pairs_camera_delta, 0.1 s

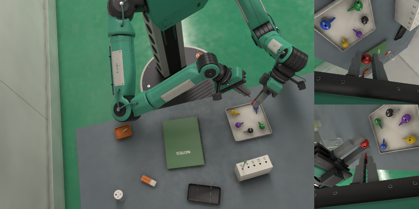R 336 -47 1156, 77 42 49, -63 34 70, 5. L 376 -6 1162, -45 72 53, -30 44 -85, 22. Camera 1216, -15 -44 -89

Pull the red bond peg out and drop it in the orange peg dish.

R: position x=-10 y=-2 z=+0 rotation rx=-0.1 ry=+0.0 rz=+0.0 grip=-5 | L: position x=+0 y=+1 z=+2 rotation rx=-0.6 ry=+1.7 rz=+0.4 grip=-22
